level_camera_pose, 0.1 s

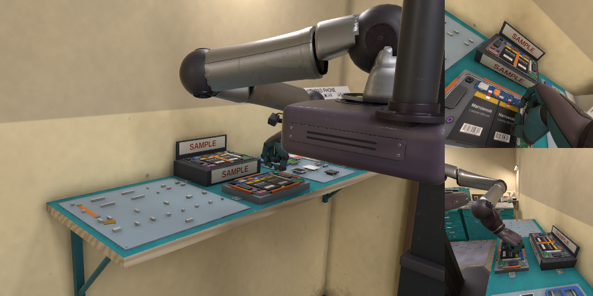R 160 311 1136, 0 100 0, -54 0 84, 4, tips 18 34 104, 18 61 105, 6 43 73, -10 41 65, -21 39 59. Base. Camera 355, 1 21 98, 100 -3 0
R540578534500600500446500584004t500500500i500500500m500500500r500500500l500500500 B500500500

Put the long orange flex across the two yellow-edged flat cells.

R525577525500600500462500593002t501503499i501494499
